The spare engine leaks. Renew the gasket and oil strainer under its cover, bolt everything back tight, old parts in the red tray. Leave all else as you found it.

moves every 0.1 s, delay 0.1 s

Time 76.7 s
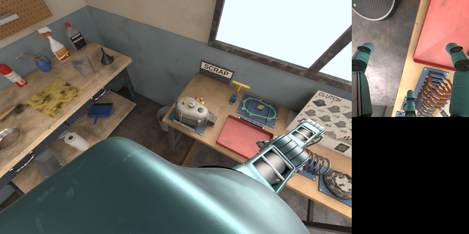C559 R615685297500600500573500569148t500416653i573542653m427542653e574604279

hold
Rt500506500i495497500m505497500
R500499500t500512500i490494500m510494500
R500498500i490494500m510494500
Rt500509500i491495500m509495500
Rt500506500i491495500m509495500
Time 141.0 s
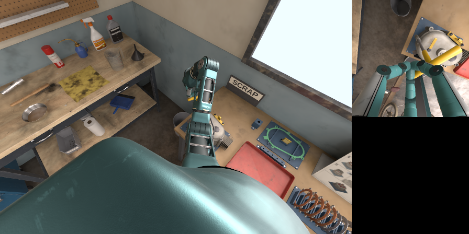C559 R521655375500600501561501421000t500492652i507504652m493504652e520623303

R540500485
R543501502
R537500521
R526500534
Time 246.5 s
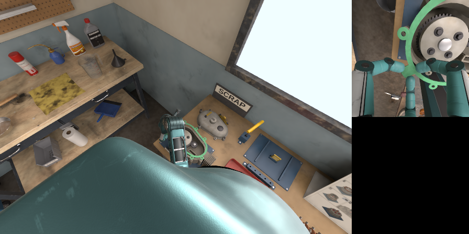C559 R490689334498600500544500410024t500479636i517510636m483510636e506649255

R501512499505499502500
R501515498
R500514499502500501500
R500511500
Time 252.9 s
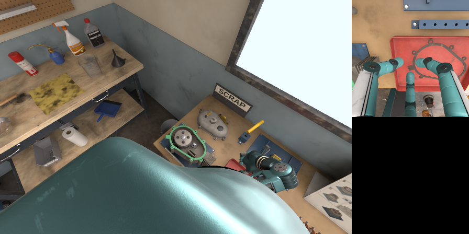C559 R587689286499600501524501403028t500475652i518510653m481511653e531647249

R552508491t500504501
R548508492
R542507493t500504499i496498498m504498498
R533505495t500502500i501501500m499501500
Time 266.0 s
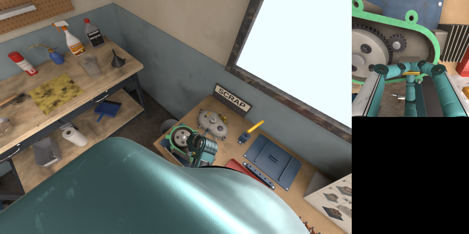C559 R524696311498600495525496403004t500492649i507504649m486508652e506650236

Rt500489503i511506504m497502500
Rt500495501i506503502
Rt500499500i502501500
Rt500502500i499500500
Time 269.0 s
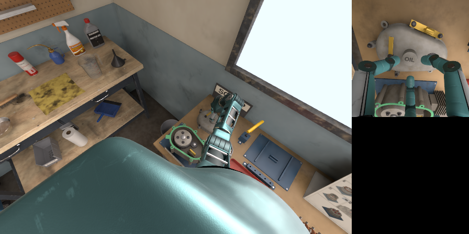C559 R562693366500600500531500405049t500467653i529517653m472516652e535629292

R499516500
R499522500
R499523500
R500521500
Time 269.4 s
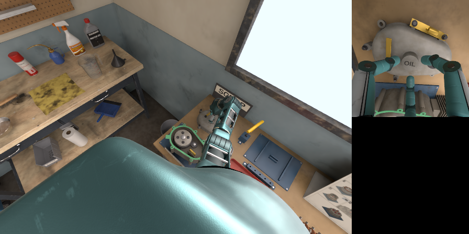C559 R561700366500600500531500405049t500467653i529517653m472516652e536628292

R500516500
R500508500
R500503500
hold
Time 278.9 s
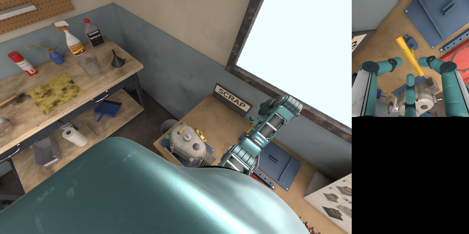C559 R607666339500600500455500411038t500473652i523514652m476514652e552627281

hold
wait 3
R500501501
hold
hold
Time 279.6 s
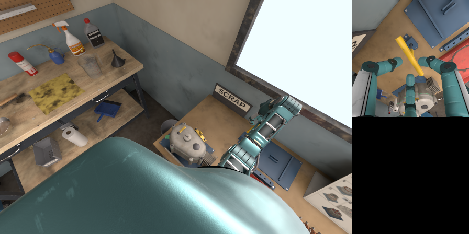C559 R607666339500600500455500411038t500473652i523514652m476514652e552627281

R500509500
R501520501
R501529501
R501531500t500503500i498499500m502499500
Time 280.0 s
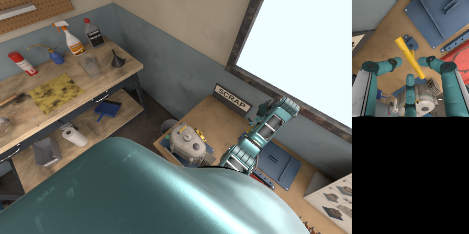C559 R607670339500600500455500411038t500473652i523514652m476514652e551628281

R501532498t500505500i496497500m504497500
R501531497t500505500
R502527496t500505500i496497500m504497500
R502520497t500505500i496497500m505497500
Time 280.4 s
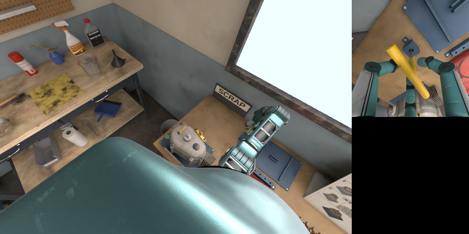C559 R607683339500600500455500411030t500477652i521512653m479512653e550629279

R501510498t500505500i496497500
R500503500t500508497i490494495m510494495
R500500500t500501500i498499500m502499500
Rt500506497i492495496m508495496
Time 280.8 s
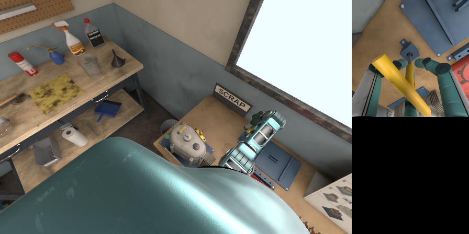C559 R608689338500600500455500411018t500483652i515509652m485509652e550629279

Rt500514493i483490490m517490490
Rt500518491i479488486m521488486
Rt500519489i478487484m523487483
Rt500520488i477487483m524486482
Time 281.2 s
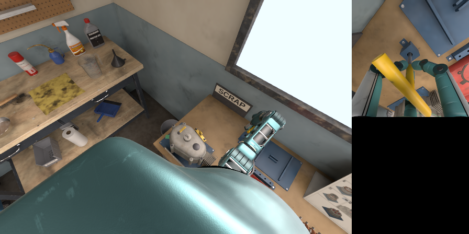C559 R608689338500600500455500411008t500486651i510506650m489506650e550630278

hold
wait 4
R500498500
hold
hold
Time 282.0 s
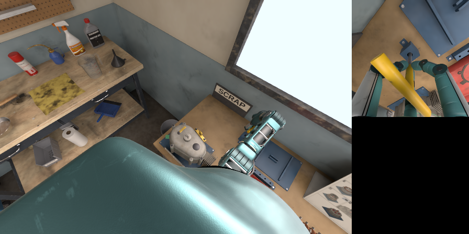C559 R608689338500600500455500411008t500487650i509505650m489506650e550630278

hold
R500497500
R500491500e500492499
R500484500e500485499
R500483500t500522487i477486482m525484480e500482499
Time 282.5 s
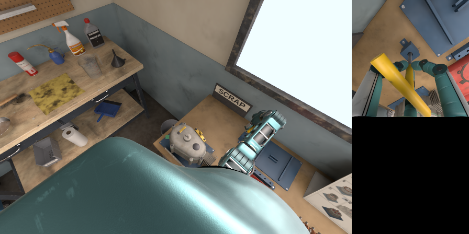C559 R608688338500600500455500411008t500487650i509505650m489506650e550629278

R499489499t500523486i475485480m527483478e500488499
Rt500526483i472484476m530482474
Rt500528480i469482471m533480469
Ri469482472m533480470
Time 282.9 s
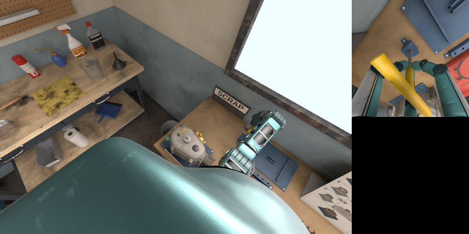C559 R608688338500600500455500411007t500487650i509505649m489506650e550630279

Rm533480470
Rm532480470
R500493500
R500482500
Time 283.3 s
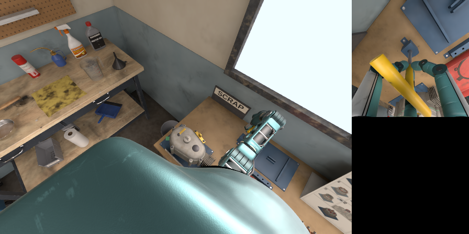C559 R608688337500600500455500411007t500487650i509505649m489506650e550630278

R500471500
R500463500m532480470
R500459500m532480470
R500458500m532480470
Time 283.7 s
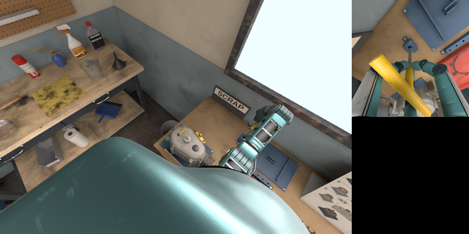C559 R608676338500600500455500411007t500487650i509505649m489506650e550629279

R500458500i470482473m532480470
R500459500m532480470
R500463500m532480470
R500471500m532479470
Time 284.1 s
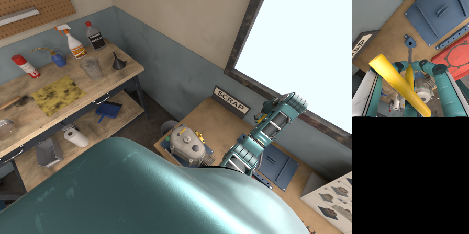C559 R608659338500600500455500411007t500487650i509505649m489506650e553626281

R500481500m532479470
R499491500m532479470
Rm532479470
Rm532479470
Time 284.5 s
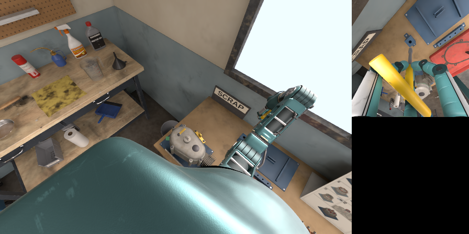C559 R608652338500600500455500411007t500487650i509505649m489506650e555623283

Rm532479470
Rm532479470
Rm532479470
R500500499m532479470
Rm532479470
Rm532479470
Rm532479469
Rm532479469
Rm532479469 B499500500
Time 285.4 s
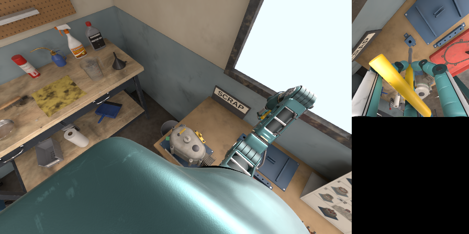C559 R608653337500600500455500411007t500487650i509505649m489506650e555623283

Rm532479469 B492500500
Rm532479469 B479500500
Rm532479469 B464500499
Rt499528480i470482473m532479469 B452500499
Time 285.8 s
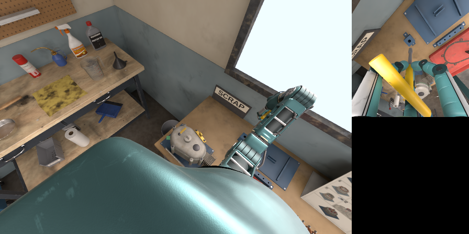C559 R607653337500600499455499411007t500487650i509505649m490506650e553623281

Rt499528480i470482473m532479469 B443500499
Rt499528480i470482473m532479469 B439500499
Rt499528480i470482473m532478469 B439500499
Rt499528480i470482473m532478469 B443500499
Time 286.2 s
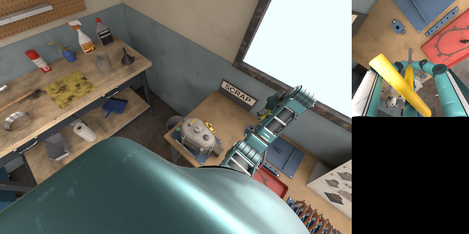C559 R608652338500600500455500411007t500487650i509505649m489506650e555623283

Rt499528480i470482473m532478469 B452500499
Rt499528480i470482473m532478469 B464500499
Rt499528480i470482473m532478469 B479500500
Rt499528480i470482473m532478469
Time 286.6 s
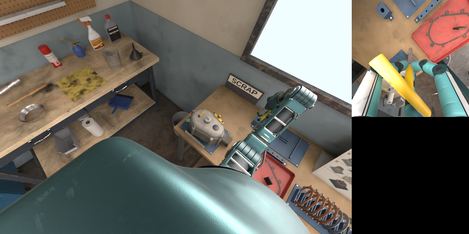C559 R608652338500600500455500411007t500487650i509505649m489506650e556624284

Rt499528480m532478469
Rt499528480m532478469
Rt499528480m532478469
Rt499528480m532478469
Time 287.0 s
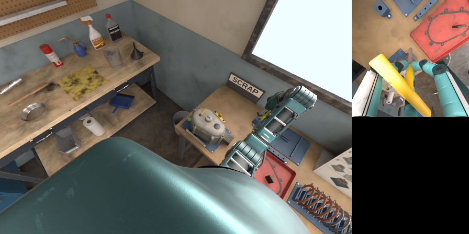C559 R608653337500600500455500411007t500487650i509505649m490506650e554623282

Rt499528480m532478469
Rt499528480i470482474m532478469
Rt499528480i471482474m532478469
Rt499528480m532478469
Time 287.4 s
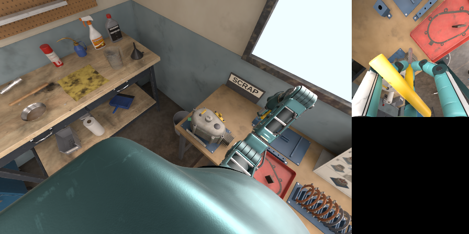C559 R608652338500600500455500411007t500487650i509505649m489506650e556623283

Rt499529480m532478469
R499499500t499529480m532478469
R493498502500498500500t499529480m532478469
R486498506500495500500t499529480m532478469
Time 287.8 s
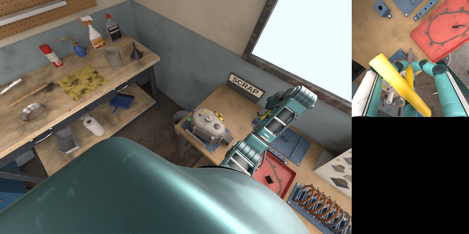C559 R608653337500600500455500411007t500487650i509505649m489506650e554623282

R478499512500492500500t499529480m532478469
R471500517500489500500t499529480m532478469
R463500522500486500500t499529480m532478469
R458500524500484500500t499529480m532478469
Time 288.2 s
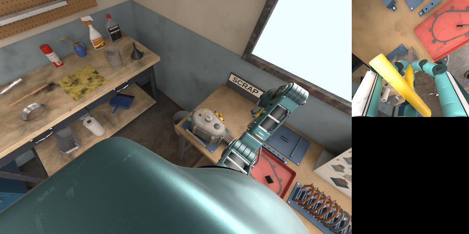C559 R600653342500600500464500407007t500487650i509505649m489506650e551625285

R455499525500483500500t499529480m532478469
R455499525500483500500t499529480m532478469
R454499525500483501500t499529480m532477469
R454500526500483501500t499529480m532477469
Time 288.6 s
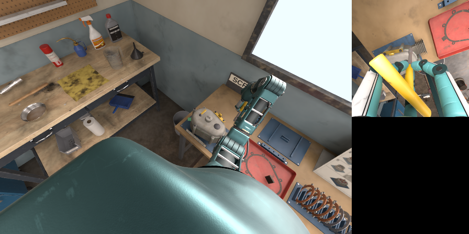C559 R582653353501600499487500401007t500487650i509505649m489506650e544626289

R455499526501482500500t499529480i471483475m532477469
R455499526501482500500t499529480m532477469
R455499526500482500500t499529480m532477469
R455499526500483501500t499529480m532477469
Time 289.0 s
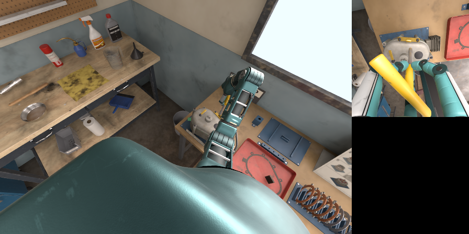C559 R563653364501600500513500401007t500487650i509505649m490506650e537625295

R455499525500483501500t499529480m532477469
R456499525501483501500t499529480m532477469
R460499522501485500500t499529480m532477469
R465499519500487500500t499529479m532477468
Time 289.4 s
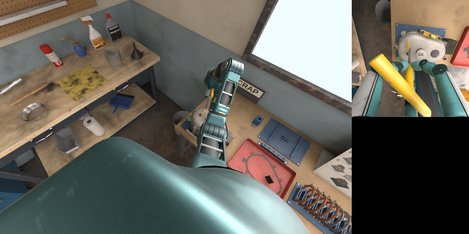C559 R544653375500600500537500407007t500487650i509505649m490506650e530622302

R474501514500490500500t499529479m532477468
R482502510501493500500t499529479m532477468
R491502505t499529479m532477468
R497500502500499501500t499529479m532477468
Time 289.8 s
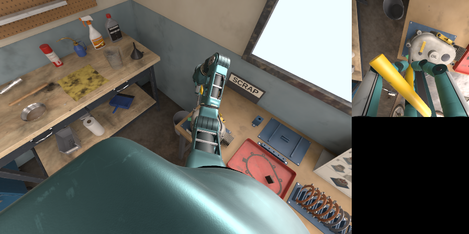C559 R533654381501600500551500414007t500487650i509505649m490506650e525618306

Rt499529479m532477468
Rt499529479i472483475m532477468
Rt499529479m532477468
Rt499529479m532477468
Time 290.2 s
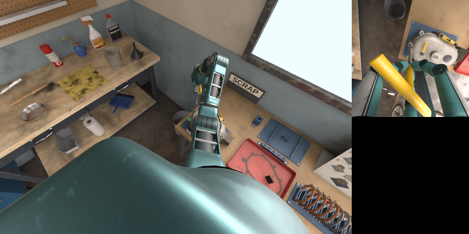C559 R532654382500600500552500414007t500487650i509505649m490506650e525618307

R500503499t499529479m532477468
R501513499500501500500t499529479m532477468
R501522499501502501500t499529479i472483476m532477468
R501524500501502501500t499529479i472483476m532477468
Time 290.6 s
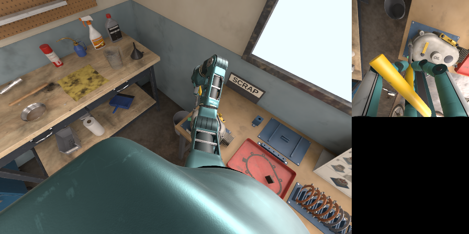C559 R532657382500600500551500414007t500487650i509505649m490506650e525618306

R500519500500502501500t499529479i472483476m532477468
R500511500t499529479i472483476m532477468
R500506499t499529479i472483476m532477468
R500504499t499529479i472483476m532477468
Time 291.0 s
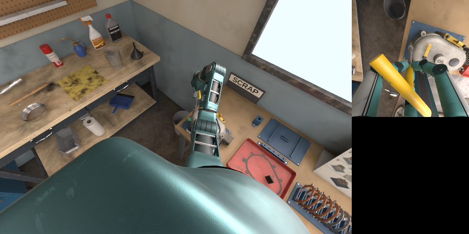C559 R532665382498600500549501413007t500487650i509505649m490506650e525621304

R500503500501502500500t499529479i472483476m532477468
R500501500501507500500t499529479i472483476m532477468
R500499500500512500500t499529479i472483476m532477468
R500498500500515500500t499529479i472483476m532477468
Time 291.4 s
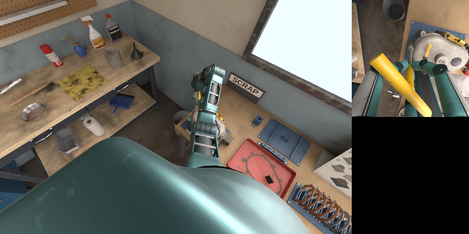C559 R532666382498600501543501410007t500487650i509505649m490506650e524622303

R499499500500510500500t499529479i472483476m532477468
R499499499500497500500t499529479m532477468
R500499500500486500500t499529479m532477468
R501499500500481500500t499529479m532477468
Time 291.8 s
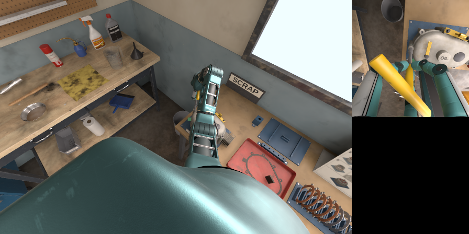C559 R532666382498600501538501408007t500487650i509505649m490506650e523623303

R501499500500480500500t499529479m532477468
R501499500500480500500t499529479i472483477m532477468
R500499500500486500500t499529479i472483477m532476468
R500499500500498500500t499529479m532476468
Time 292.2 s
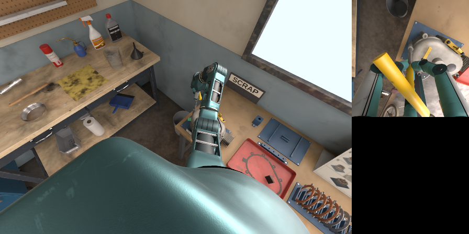C559 R532666382499600500562501422007t500487650i509505649m490506650e526619305

R500499499500509501500t499529479i472483476m532477468
R500500499500514501500t499529479i472483476m532477468
R500501499500513500500t499529479i472483476m532476468
R499502500t499529479i472483476m532476468
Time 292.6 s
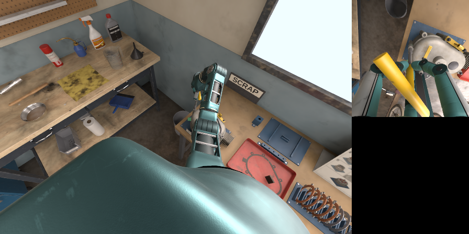C559 R532666382498600500552501415007t500487650i509505650m490506650e525620304

R499502500t499529479i472483476m532476468
R500501500t499529479i472483476m532476468
Rt499529479i472483476m532476468
Rt499529479i472483476m532476468
Rt499529479i472483476m532476468
R500501500t499519489i482489487m521484483
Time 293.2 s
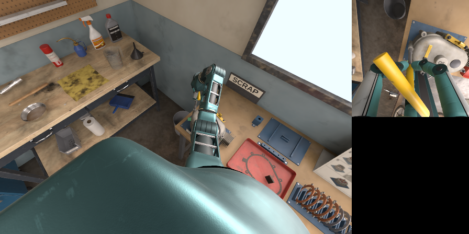C559 R532666382498600500549501413007t500487650i509505650m489506650e525621304

Rt500503498i496498498m504497498
Rt500499500i501500500m499500500
Rt500499500i501501500
Rt500499500i501501500m499501500
Rt500498500i502501500m499501500
Rt500491501i509505501m492504501
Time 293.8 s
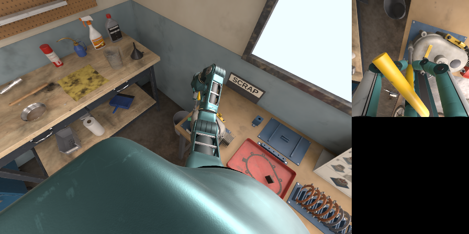C559 R532666382498600500549501413012t500485651i511507650m487507650e525621304

Rt500487501i511506502m489506501
Rt500491501
Rt500496501i506503501m495503501
R499496500m498501501
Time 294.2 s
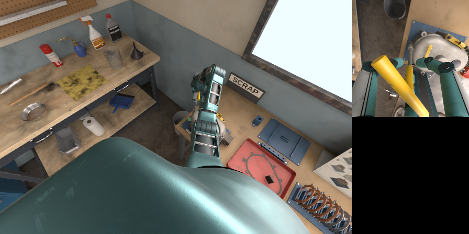C559 R532667382498600500549501413033t500473652i520512652m479512651e525621304

R495487500500500498500
R493477500
R495470500
R499467500
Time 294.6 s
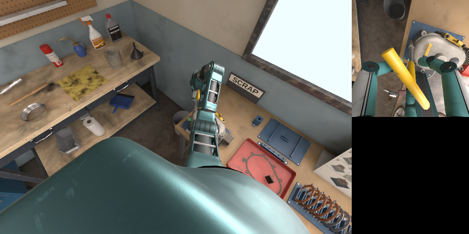C559 R530662382500600500550500413037t500473652i523513652m477514652e524621304

R500467500
R498472501500498499500t500504500i497498500m504498500
R491481502500490499500t500505500
R484490503500483500500t500505500m504498500
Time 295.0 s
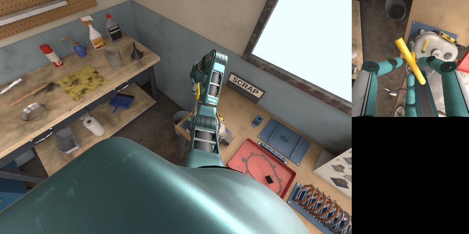C559 R530649382500600501550500414036t500474652i523513652m477513652e524617308

R480500504499480501500t500505500i497498500m504498500
R481507504499480500500t500505500i497498500m504498500
R487513505500480500500t500505500m504498500
R494512506500482500500t500505500i497498500m504498500
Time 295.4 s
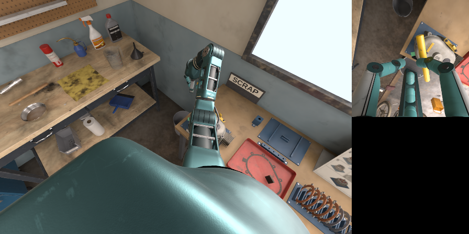C559 R523648384501600500571500430025t500480652i519511652m482511652e522613311

R501508508500487501500t500505500i497498500m504498500
R505504511500492501500t500505500i497498500m504497500
R510501515t500505500i497498500m504497500
R516500516501499500500t500505500i497498500m505497500
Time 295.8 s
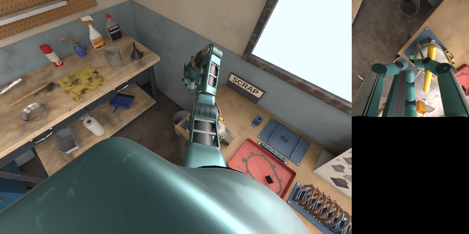C559 R522652387500600500584500445015t500486652i516509652m486508653e523607314

R525500515t500505500i497498501m505497500
R532500508t500505500i497498501m505497500
R539499495t500505500i497498501m505497500
R537500482i495497500m505497500
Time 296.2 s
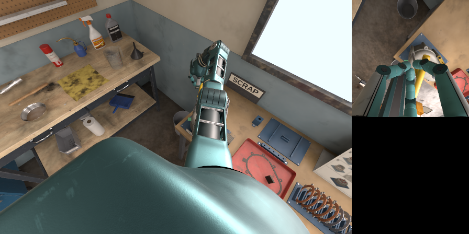C559 R531651393500600500584500446004t500492653i512507653m491505653e529595319

R526501472i495497499
R513501466i495497499
R496501462i498499499m505497498
R481500463t500506497i495497497m508495495
